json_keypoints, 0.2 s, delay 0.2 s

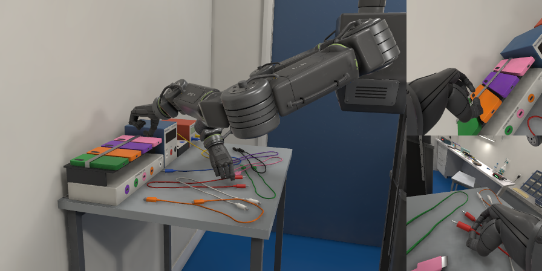R 404 -4 832, -28 -10 -96, -43 90 3, 0, tips 15 30 90, 16 44 92, 6 37 55, -8 35 48, -18 34 44. L 645 126 995, 40 -14 -91, -86 29 -42, 6, tips 14 -26 90, 15 -52 91, 5 -36 62, -8 -34 56, -18 -33 50. Base. Camera 178 1122 1255, 26 -93 -24, -96 -27 1
{"right": {"points": [437.2, 8.1, 946.5, 408.5, -12.9, 831.5, 399.9, 5.1, 832.1], "thumb": [14.7, 29.9, 90.1], "index": [15.8, 44.1, 91.7], "middle": [5.6, 37.4, 54.5], "ring": [-8.1, 35.4, 48.3], "little": [-18.2, 34.3, 44.0]}, "left": {"points": [597.5, 143.2, 1103.5, 634.1, 130.2, 989.2, 656.5, 122.7, 1000.2], "thumb": [14.2, -25.6, 90.2], "index": [15.0, -52.4, 91.1], "middle": [5.4, -36.2, 62.3], "ring": [-8.2, -33.8, 55.9], "little": [-17.7, -32.6, 50.5]}, "base": [0.0, 0.0, 0.000]}

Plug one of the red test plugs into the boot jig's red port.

{"right": {"points": [452.9, -54.4, 1037.7, 454.6, -64.5, 917.7, 450.2, -44.7, 917.7], "thumb": [14.7, 32.0, 89.0], "index": [15.8, 41.1, 89.7], "middle": [5.6, 37.4, 56.5], "ring": [-8.1, 34.5, 50.7], "little": [-18.2, 34.3, 44.9]}, "left": {"points": [597.2, 142.4, 1103.8, 633.7, 129.6, 989.4, 656.4, 122.0, 1000.5], "thumb": [14.2, -25.8, 89.9], "index": [14.9, -52.4, 90.9], "middle": [5.4, -36.2, 62.9], "ring": [-8.3, -34.6, 55.6], "little": [-17.4, -32.6, 50.8]}, "base": [0.2, 0.0, 0.000]}
